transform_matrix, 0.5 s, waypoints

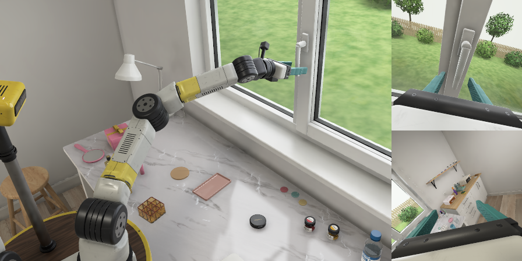R 413 -239 1336, 67 70 -23, 63 -71 -32, 110. L 23 1016 1283, 0 96 -29, 100 0 0, 66. Camera 958 -18 1906, -72 44 -54, 57 82 -10
right matrix: 0.389 0.633 0.670 0.413 -0.065 -0.707 0.705 -0.239 0.919 -0.317 -0.234 1.336; gripper: 0.110
left matrix: -0.003 1.000 0.002 0.023 0.289 -0.001 0.957 1.016 0.957 0.003 -0.289 1.283; gripper: 0.066

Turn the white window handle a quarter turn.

right matrix: 0.388 0.632 0.671 0.413 -0.066 -0.707 0.704 -0.239 0.919 -0.318 -0.233 1.336
left matrix: 0.001 1.000 -0.001 0.023 0.281 0.000 0.960 1.029 0.960 -0.001 -0.281 1.280; gripper: 0.045
